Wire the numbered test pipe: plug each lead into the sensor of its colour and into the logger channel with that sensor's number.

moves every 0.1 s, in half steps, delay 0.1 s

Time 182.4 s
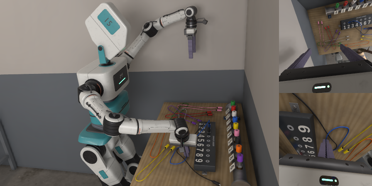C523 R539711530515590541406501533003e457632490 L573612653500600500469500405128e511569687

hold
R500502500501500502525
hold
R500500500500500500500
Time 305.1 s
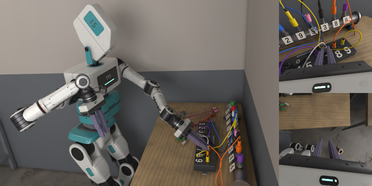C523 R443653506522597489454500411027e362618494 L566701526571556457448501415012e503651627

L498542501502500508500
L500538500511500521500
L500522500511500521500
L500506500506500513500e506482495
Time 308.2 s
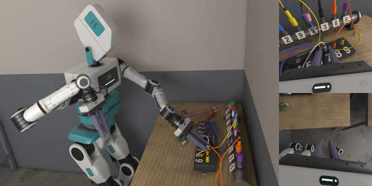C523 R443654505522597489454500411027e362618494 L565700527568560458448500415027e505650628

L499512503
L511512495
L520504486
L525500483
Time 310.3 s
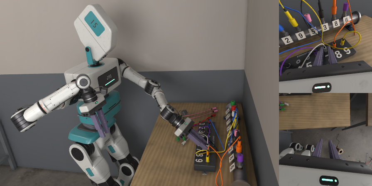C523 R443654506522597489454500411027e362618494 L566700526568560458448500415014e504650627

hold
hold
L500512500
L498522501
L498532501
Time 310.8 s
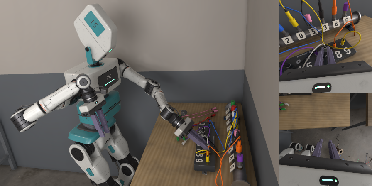C523 R443653506522597489454500411027e362618494 L566700526569559458448500415012e504650627

L498538501503500505500e493502495
L498534501507500514500
L500534500512500519500
L498532501504500509500
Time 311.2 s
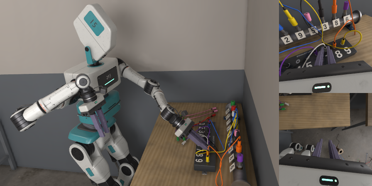C523 R443653506522597489454500411027e362618494 L566701526567562459448500415012e504649626

L496532502495500494500
L495532503491500487500
L495532503493502490500
L496532502503502505500
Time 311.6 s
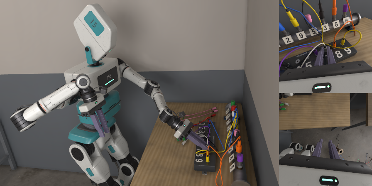C523 R443653506522597489454500411027e362618494 L566701526573553456448500414012e504651628

L496528502512500519500
L496516502509500518500
L496502500
L496498500
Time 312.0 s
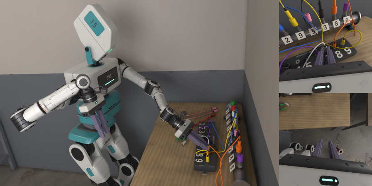C523 R443654506522597489454500411027e362618494 L566701526569558458448500415012e504651627

hold
L496498500
hold
L500500500500500500500
hold
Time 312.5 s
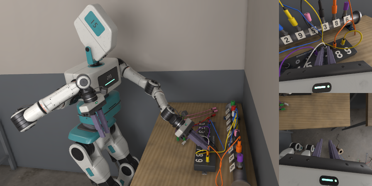C523 R443653505522597489454500411027e362618494 L566701526569560458448500415012e504650627

hold
hold
L500500500500500500515
hold
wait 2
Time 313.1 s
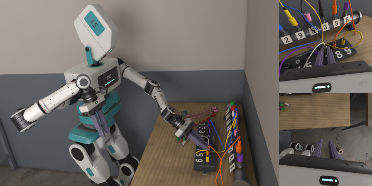C523 R443654506522597489454500411027e362618494 L566701526569559458448500415013e504650627

hold
hold
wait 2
L486492507501500502500
L473484513
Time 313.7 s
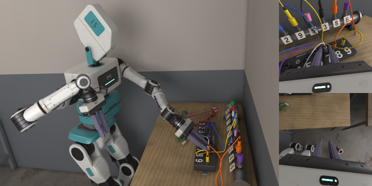C523 R443654506522597489454500411027e362618494 L566701526568560458448500415027e504650627

L473482518
L476484519501498502500
L471484523507486510500
L468484530510474520500
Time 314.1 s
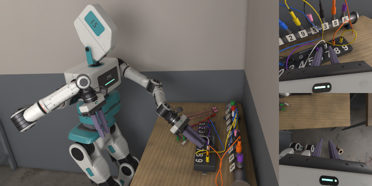C523 R443654506522597489454500411027e362618494 L560697530568561460450500414027e507651632

L462484535513464529500
L461484542514456538500
L456484547512452541500
L455484549507452541500
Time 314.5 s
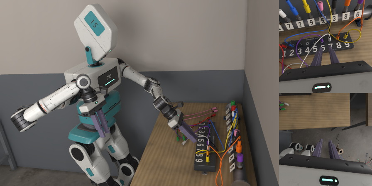C523 R443654506522597489454500411027e362618494 L552693539559579485476499403027e504646625

L457484548505452542500
L460486549501452542500
L463486550496452542500e511476504
L467488550492452542500
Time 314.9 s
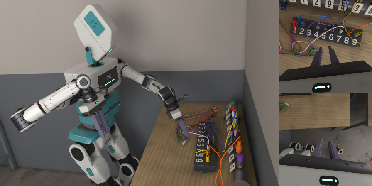C523 R443654505522597489454500411027e362618494 L542690549532595504513499401027e501639618

L471488550488452539500
L474492551486454538500
L478496549481454538500
L480502548478452536500e531552571
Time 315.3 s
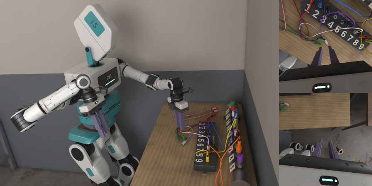C523 R443654505522597489454500411027e362618494 L536687560501600500548499412027e507640626

L482514545476452532500e532554587
L485524537473454531500e527554603
L488536524468454530500e512564604
L491542513467454528500e489576593
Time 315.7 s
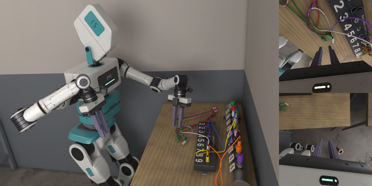C523 R443654506522597489454500411027e362618494 L532691569482595476576499435027e513653645

L495544503469458522500e473578576
L498540496471462517500
L502536495477470512500
L503530496483480506500
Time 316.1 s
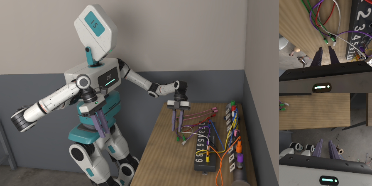C523 R443654506522597489454500411027e362618494 L531700570479583449593500462027e509669662

L501518497490490503500
hold
hold
hold
hold
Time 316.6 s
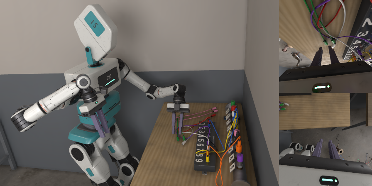C523 R443654506522597489454500411027e362618494 L531703569481580443595500468027e505675667

hold
L499502498
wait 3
L500512496500498500500
L500524491500496500500
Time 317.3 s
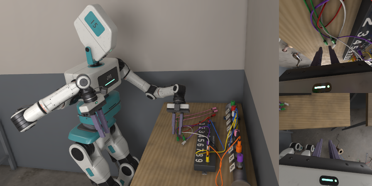C523 R443654506522597489454500411027e362618494 L531703569481580443595500468027e505675667

L499532494
L501532497
L501522502
L501510506
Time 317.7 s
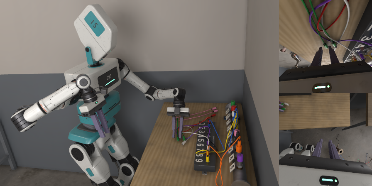C523 R443654506522597489454500411027e362618494 L531710568482580442595500470027e503676666

L504504507
L503502505
L502502504
L501502502
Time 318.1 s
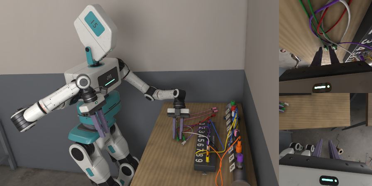C523 R443654506522597489454500411027e362618494 L532711569482580442595500470027e502677667

L500502500
hold
hold
L500502500500500500473
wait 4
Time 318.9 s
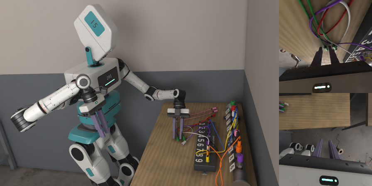C523 R443654506522597489454500411027e362618494 L532711569482580442595500470024e502677668

hold
hold
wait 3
L492494488
L479486477
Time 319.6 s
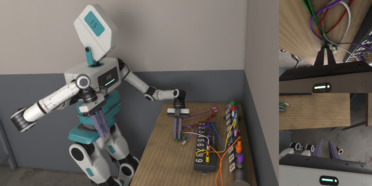C523 R443654506522597489454500411027e362618494 L531711569482580442595500470012e502677668

L465484462
L454486449
L442488433
L429488421
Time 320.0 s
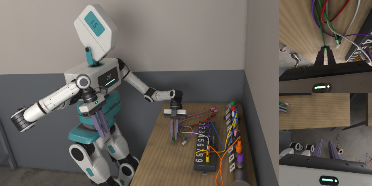C523 R443654506522597489454500411027e362618494 L525709562482580443595500470012e501678662

L424490415
L427488416500500500500e483490435
L442474433507508496500
L464462460517518494500
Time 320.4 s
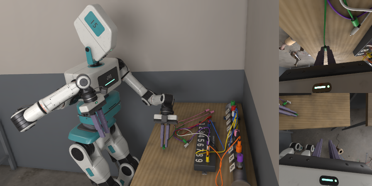C523 R443653506522597489454500411027e362618494 L509706544482580443595500470012e497677649

L501458493528528488500
L532458520534536483500
L552464532537540479500
L562472534535542476500
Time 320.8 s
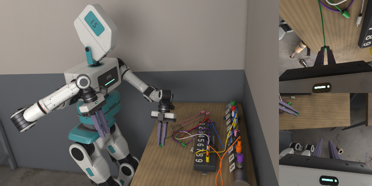C523 R443654506522597489454500411027e362618494 L508698541480591463587499451012e502661634

L567478536533542472500
L570482537532540470500
L573486535529540468500
L576488531525542465500
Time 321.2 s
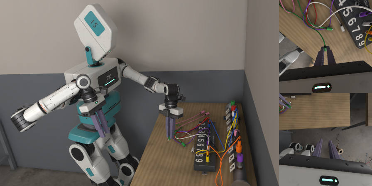C523 R443654506522597489454500411027e362618494 L522692548492599493567500426012e504642623

L577488528523542461500
L576488527520542461500
L578490526518542460500
L581494522513540460500
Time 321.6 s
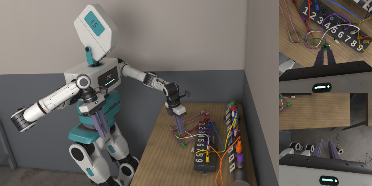C523 R443654505522597489454500411027e362618494 L539690555520598509540500409012e504635620

L581496518511540459500e533512548
L579500514508542458500e538514557
L579504510504542458500e538520566
L574510505499540458500e534524568
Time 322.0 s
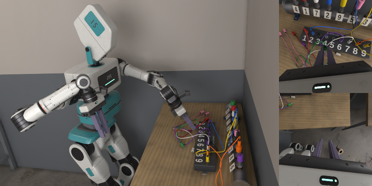C523 R443654505522597489454500411027e362618494 L557689559552585505509500400012e511637630

L562516498497536463500e526522561
L550520493495530469500
L540522491495524476500
L530524492495518482500
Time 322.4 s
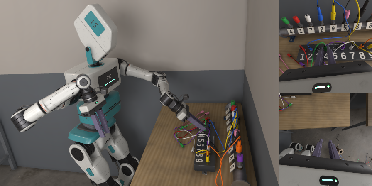C523 R443654506522597489454500411027e362618494 L571692559573567487482500402012e517642643

L517516494497510490500
hold
hold
hold
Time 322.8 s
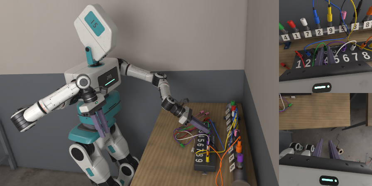C523 R443654506522597489454500411027e362618494 L575695558577560478473500404012e517645646

hold
hold
L501500502
hold
hold
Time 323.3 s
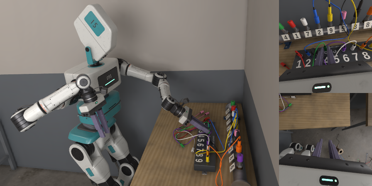C523 R443654506522597489454500411027e362618494 L575695558577560479473500404012e517645647

hold
L498508501
L498518501
L498520501
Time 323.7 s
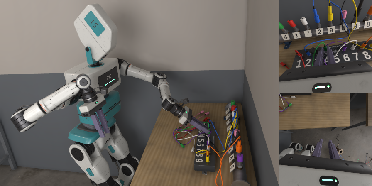C523 R443654506522597489454500411027e362618494 L575697558577560479474500404012e517645647

L500518500
L500516500
L500516500
L498516501
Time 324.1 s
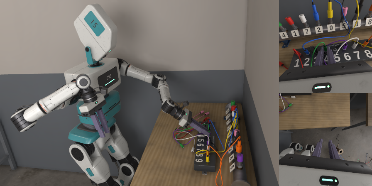C523 R443653506522597489454500411027e362618494 L575700558577560479474500404012e516647646

hold
hold
L500518500
L500526500
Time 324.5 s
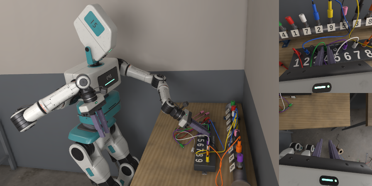C523 R443654506522597489454500411027e362618494 L575700558578559479474500404012e516648646

L500532500
L500534500
hold
L500530500
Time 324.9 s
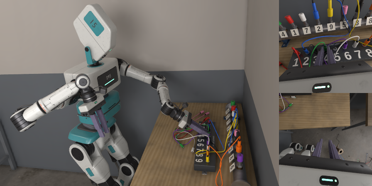C523 R443653506522597489454500411027e362618494 L575701558579558478474500404012e515649646

L500516500
L502504499e504488500
L502500499
hold
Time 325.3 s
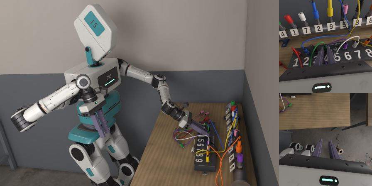C523 R443654506522597489454500411027e362618494 L575701558577560479474500404012e516648646

hold
L502500499500500500514
hold
hold
hold
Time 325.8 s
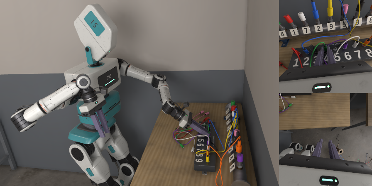C523 R443653506522597489454500411027e362618494 L575701558577561479474500404012e516647646

hold
hold
hold
hold
L483492506
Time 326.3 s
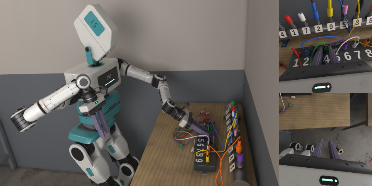C523 R443654506522597489454500411027e362618494 L575701558577560479473500404026e516647646

L463480512
L451468514
L448460513
L446458514504500507500
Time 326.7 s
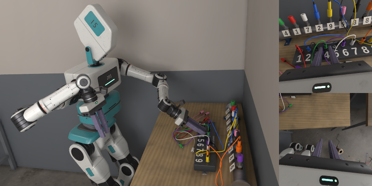C523 R443654506522597489454500411027e362618494 L568697560577560479473500404026e517647649

L446458514505500515500e511472504
L446456514507500523500
L446456514507500528500
L449454514506498526500
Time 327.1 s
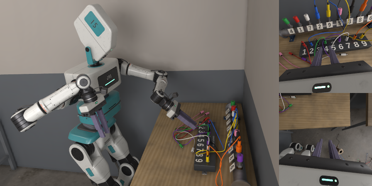C523 R443654506522597489454500411027e362618494 L556688563570569481473500404026e519642651

L454456512505498520500
L471472505
L492490502502500504500
L500500500
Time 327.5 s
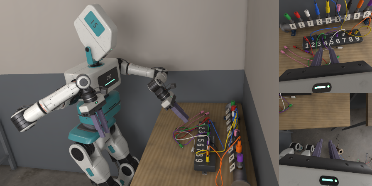C523 R443654506522597489454500411027e362618494 L547679566560578483474500404026e520638650

hold
hold
hold
B504500500
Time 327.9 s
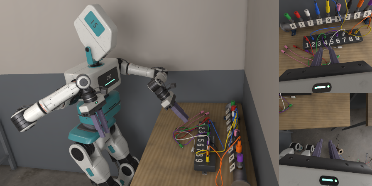C523 R443654506522597489454500411027e362618494 L547679566559579484474500403026e520638650

B516500502
B529500503
B533500504
B525500503
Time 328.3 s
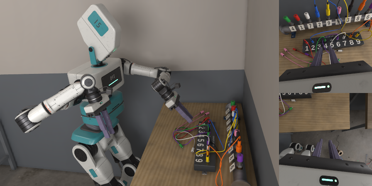C523 R451654502522597489455500411027e368618491 L555679563560579484474500403026e526638647

hold
hold
L496496502
hold
